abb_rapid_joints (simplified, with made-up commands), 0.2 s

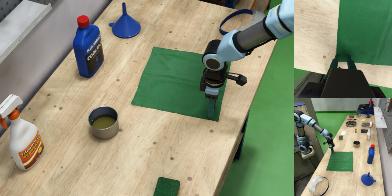R joints 35 11 -5 125 2 44 -6, 461 -376 22, 0 1 -100, -59 -81 -1, 25. Torso joints 591. Camera 929 447 1164, -19 -63 -75, -94 34 -4
MoveAbsJ [34.7,11.2,-5.5,125.4,2.2,43.9,-5.9], v10, fine, tool0;
g_MoveTo 25.4;
Set_torso [590.9];

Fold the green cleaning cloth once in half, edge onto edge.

MoveAbsJ [34.8,11.5,-5.5,125.7,2.2,43.1,-6.0], v20, fine, tool0;
